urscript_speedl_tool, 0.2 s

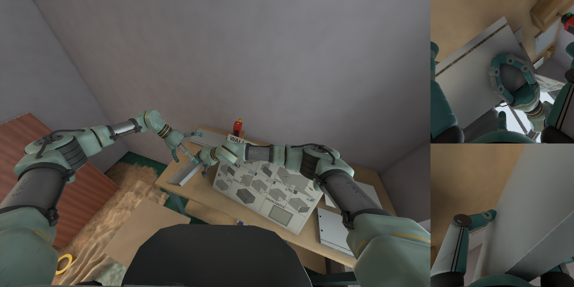R -90 565 458, -61 68 41, -50 -73 47, 7, tips 0 -19 146, 5 6 143, -4 7 143. L -108 523 456, 65 76 -8, 42 -26 87, 142, tips 0 103 132, 90 -52 133, -90 -52 133. Base. Head 1 45. Camera 1499, 0 71 71, 100 0 0

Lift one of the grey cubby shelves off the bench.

speedl(in_tool([0.024, -0.021, 0.039, -0.08, 0.14, -0.32]), a=5) # right
rq_move(166) # right
set_thumb([0.000, 0.000, 0.000]) # right
set_index([0.000, 0.000, 0.000]) # right
set_middle([0.000, 0.000, 0.000]) # right
speedl(in_tool([0.000, 0.000, 0.000, 0.00, 0.00, 0.00]), a=5) # left
rq_move(0) # left
set_thumb([0.000, 0.000, 0.000]) # left
set_index([0.000, 0.000, 0.000]) # left
set_middle([0.000, 0.000, 0.000]) # left
set_base([0.000, 0.000, 0.00])
set_head([0.00, 0.00])
